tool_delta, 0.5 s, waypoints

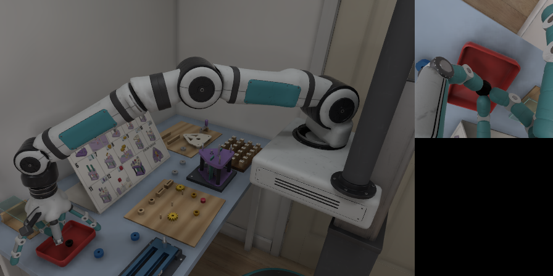R -373 619 574, 0 100 0, -59 0 80, 15, tips 0 -16 133, 99 -32 139, 9 12 133, -9 13 132, -99 -32 139. Base. Camera 686, 2 46 89, 100 -5 0

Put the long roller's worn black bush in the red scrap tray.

R500500546500500500485t500502499i500500500m499499499r501498498l500500500 B500500500
